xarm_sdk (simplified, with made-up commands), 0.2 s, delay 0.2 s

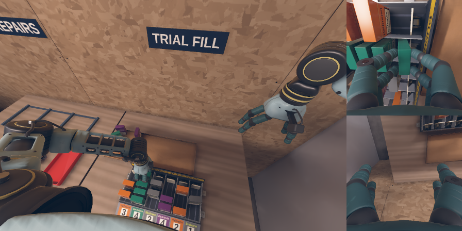R 441 -181 443, 0 0 -100, 0 100 0, 112, tips 19 -66 131, 19 66 131, -19 66 131, -19 -66 131. L 286 218 109, -11 -1 -99, 99 9 -11, 18, tips 19 17 130, 19 -17 130, -19 -17 131, -19 17 130. Base. Head 17 49. Camera 129 24 785, 63 20 -75, 30 -95 0
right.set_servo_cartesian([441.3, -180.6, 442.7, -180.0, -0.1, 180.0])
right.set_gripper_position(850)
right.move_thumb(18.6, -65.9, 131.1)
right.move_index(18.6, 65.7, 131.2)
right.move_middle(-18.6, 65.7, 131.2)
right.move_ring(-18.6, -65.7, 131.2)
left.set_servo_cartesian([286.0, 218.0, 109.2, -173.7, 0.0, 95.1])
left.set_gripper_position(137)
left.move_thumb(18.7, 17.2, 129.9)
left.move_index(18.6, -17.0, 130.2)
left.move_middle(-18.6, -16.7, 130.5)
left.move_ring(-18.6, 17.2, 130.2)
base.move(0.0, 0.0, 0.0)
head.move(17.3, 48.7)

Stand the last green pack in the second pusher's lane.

right.set_servo_cartesian([441.2, -180.7, 442.7, -180.0, -0.1, 180.0])
left.set_servo_cartesian([286.8, 217.9, 109.5, -173.8, -0.1, 95.0])
left.set_gripper_position(181)
left.move_thumb(18.7, 20.3, 129.9)
left.move_index(18.6, -20.0, 130.2)
left.move_middle(-18.6, -19.8, 130.6)
left.move_ring(-18.6, 20.3, 130.2)
base.move(0.1, 0.0, 0.0)
